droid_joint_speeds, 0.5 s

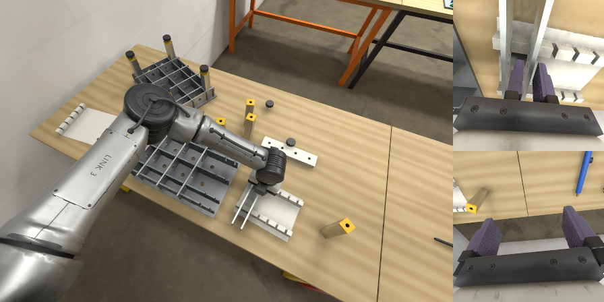R joints -32 128 15 101 119 -64 20, 480 -450 310, 0 0 -100, 0 -100 0, 94. L joints 84 12 -116 92 82 -63 76, 477 2 56, 1 0 -100, -12 -99 0, 18. Torso joints 372. Base. Head 23 60. Camera 221 26 705, 46 19 -87, 39 -92 0

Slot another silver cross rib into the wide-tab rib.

[0.00, 0.00, 0.00, 0.00, 0.00, 0.00, 0.00, 0.00, -0.03, -0.01, -0.01, -0.03, -0.02, 0.01, -0.01, 1.00, 0.000, 0.000, 0.000, 0.000, 0.00, 0.00]
